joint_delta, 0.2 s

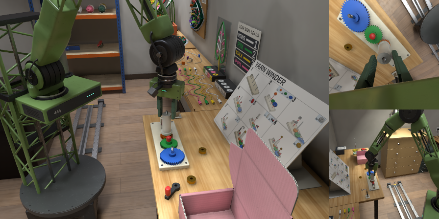R joints 0 30 119 -1 30 81, 720 1 104, 0 -1 -100, -98 -18 0, 40. Torso joints 585. Base. Camera 1128 -697 580, -45 75 -48, 86 51 0

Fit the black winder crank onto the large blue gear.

R502476483505543498500
